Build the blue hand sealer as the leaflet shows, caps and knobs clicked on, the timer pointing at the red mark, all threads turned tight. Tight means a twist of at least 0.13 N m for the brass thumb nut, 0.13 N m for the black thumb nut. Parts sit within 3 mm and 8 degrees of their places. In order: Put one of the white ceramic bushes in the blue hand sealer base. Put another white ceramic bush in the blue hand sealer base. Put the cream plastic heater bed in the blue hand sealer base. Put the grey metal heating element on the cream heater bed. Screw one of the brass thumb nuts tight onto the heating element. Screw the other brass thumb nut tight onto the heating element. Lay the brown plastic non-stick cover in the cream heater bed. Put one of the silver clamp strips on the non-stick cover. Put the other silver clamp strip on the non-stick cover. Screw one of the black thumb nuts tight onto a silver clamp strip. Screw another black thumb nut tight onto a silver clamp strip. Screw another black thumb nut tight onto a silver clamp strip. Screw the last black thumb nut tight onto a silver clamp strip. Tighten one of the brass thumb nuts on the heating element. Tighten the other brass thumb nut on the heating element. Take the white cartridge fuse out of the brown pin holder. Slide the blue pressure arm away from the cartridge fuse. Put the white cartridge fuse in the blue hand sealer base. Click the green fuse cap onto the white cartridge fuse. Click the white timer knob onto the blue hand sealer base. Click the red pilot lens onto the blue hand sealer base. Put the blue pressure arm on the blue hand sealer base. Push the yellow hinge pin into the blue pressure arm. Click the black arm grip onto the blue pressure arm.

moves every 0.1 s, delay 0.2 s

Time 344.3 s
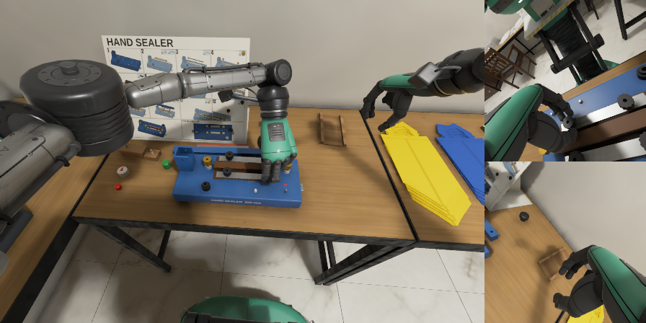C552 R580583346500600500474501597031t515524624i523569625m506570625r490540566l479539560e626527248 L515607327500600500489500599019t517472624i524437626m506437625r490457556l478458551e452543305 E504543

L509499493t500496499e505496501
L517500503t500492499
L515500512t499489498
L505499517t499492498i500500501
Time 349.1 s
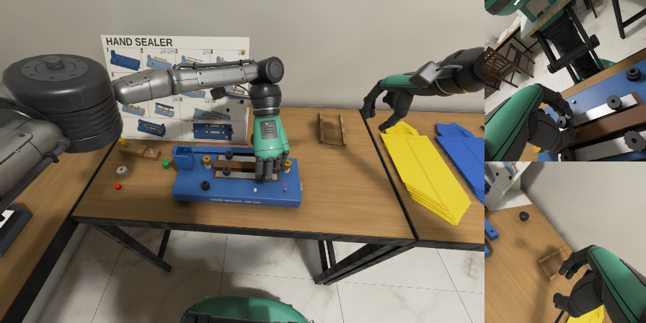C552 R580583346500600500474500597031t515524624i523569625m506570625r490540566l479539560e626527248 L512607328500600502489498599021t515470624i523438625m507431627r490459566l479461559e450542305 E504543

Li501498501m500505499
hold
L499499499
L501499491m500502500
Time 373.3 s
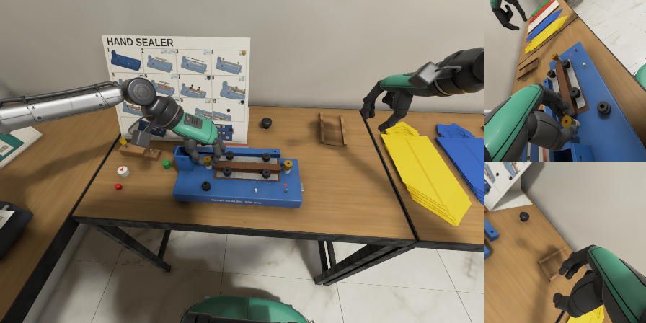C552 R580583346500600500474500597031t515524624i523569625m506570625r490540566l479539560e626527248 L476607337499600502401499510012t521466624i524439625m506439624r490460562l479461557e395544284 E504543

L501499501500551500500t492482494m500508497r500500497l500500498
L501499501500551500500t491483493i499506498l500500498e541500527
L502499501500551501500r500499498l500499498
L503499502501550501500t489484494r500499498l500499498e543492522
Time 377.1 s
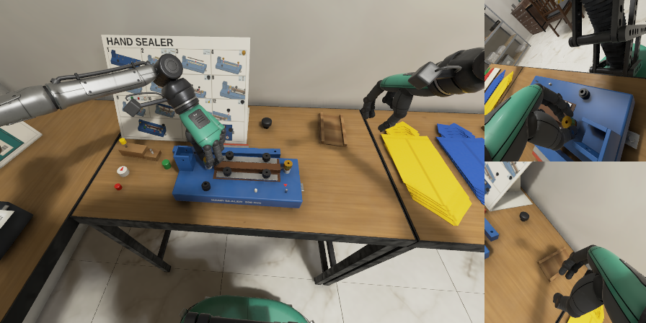C552 R580583346500600500474501597031t515524624i523569625m506570625r490540566l479539560e626527248 L477607337500600502439499579012t520467624i523439626m506440624r490460563l479461557e412544296 E504543

L502498500500530501500t492482493m500507497r500500497l500500498
L502498500t490482493l500500498
Lt488482493r500499497l500499498
hold
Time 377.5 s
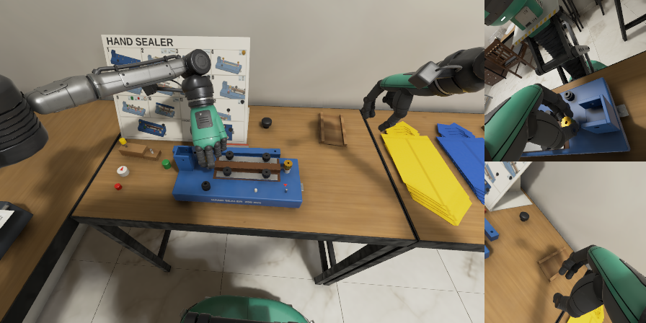C552 R580583346500600500474501597031t515524624i523569625m506570625r490540566l479539560e626527248 L476606336500600501477499597010t523465624i523440625m506440624r490460560l479460554e422543300 E504543

L502499500500504500500
L502499500501521500500t486483493i499509497r500499498l500499498
L503499500501536500500e523494508
L503498500500529500500
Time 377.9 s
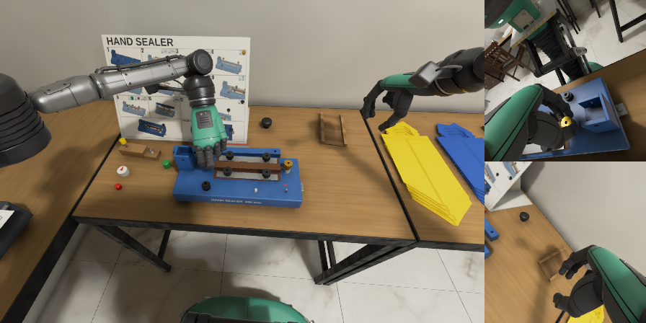C552 R580583346500600500474500597031t515524624i523569625m506570625r490540566l479539560e626527248 L476606336500600501495499600010t522465624i524442625m506439624r490458557l478459552e424543301 E504543

L504498500500513500500i499506498m500509496r499499499l500499500
hold
hold
Lt492489496i499503499m500508497
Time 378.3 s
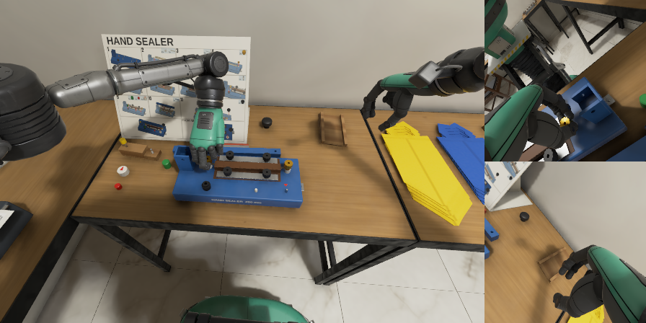C552 R580583345501600500474501597031t515524624i523569625m506570625r490540566l479539560e626527248 L476606336500600501514499599007t522463623i524444624m506438625r490458556l478458551e428542302 E504543

Lt496496499i500501500m500503499
Lt500501500i500499500m500499500
Lt499501500i500499500
Lt498502500i500499500m500498500
L503498500t497499500i499502499m500501500
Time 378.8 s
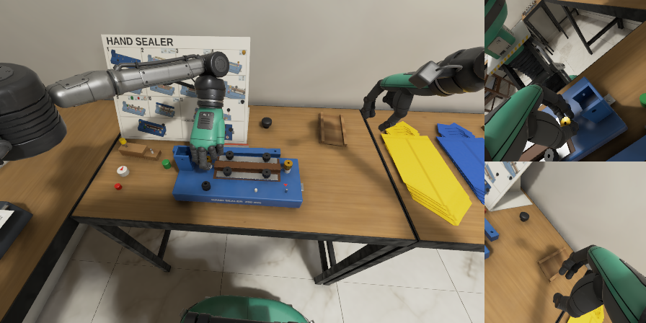C552 R580583345500600500474500597031t515524624i523569625m506570625r490540566l479539560e626527248 L476606336500600501514499599010t525465624i524441625m506437625r490458556l478458551e428542303 E504543

L502493500m500501500
L500484500t497497499i499504499m500502500
L495472500t498496499e492484499
L488462500500498500500t498498499i499503499r500500501e487474497
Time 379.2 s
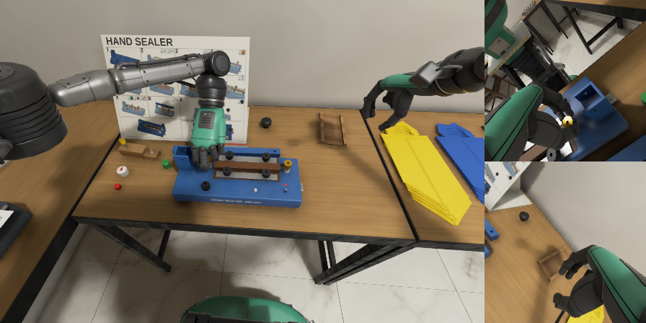C552 R580583345500600500474501597031t515524624i523569625m506570625r490540566l479539560e626527248 L477604336500600501514499599014t523467624i525439625m506438625r490458556l478458551e428541303 E504543

L478459500500496500500t497502500i500497500r500501502l501502503e481468494
L472461500500495500500t496503501i500496501r500502506l501503504e478470492
L476471499t496503501i500496501m500499500r500501504l500501504e482481493
L485481500499498500500t497502501l500501502e489491495
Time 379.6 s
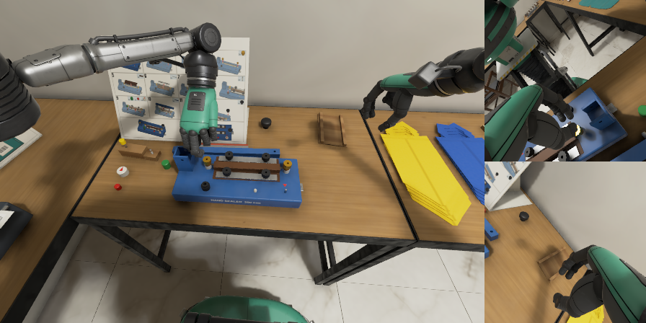C552 R580584346500600500474500597031t515524624i523569625m506570625r490540566l479539560e626527248 L470590337500600502511498599010t520465623i524441624m506439625r490458558l478459553e420530301 E504543

L493490500r500500502l500500502
L498497500t499501500i500499500
Lt499501500r500500502l501500502
Lr500500502
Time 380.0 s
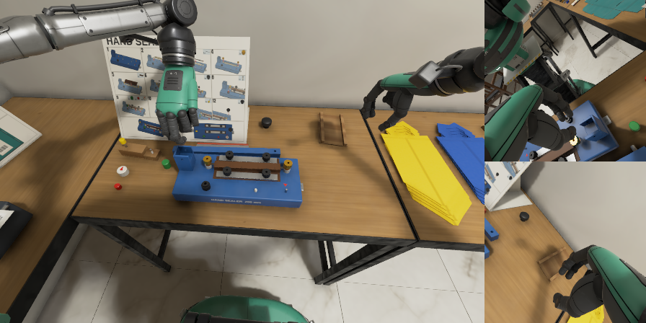C552 R580583345500600500474500597031t515524624i523569625m506570625r490540566l479539560e626527248 L465582336501600501508499600015t516468624i524439625m506438625r490459562l478461556e417527299 E504543

R499500500 Lr500500502l501500502
R493501498500498500500 Lr500500502
R485502495500497500500
R472503492500494500500e498495506 Ll500500501
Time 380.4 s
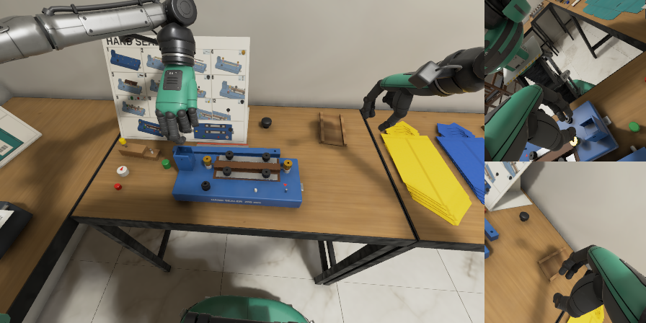C552 R579583345500600500473500596031t515524624i523569625m506570625r490540566l479539560e626527248 L465582336500600501508499600016t515469624i524438625m506438625r490459565l479461559e417527299 E504543

R459505489500492500500 Lr500501501
R451506487500491500500
R448508485500490500500
R447507485500490501500
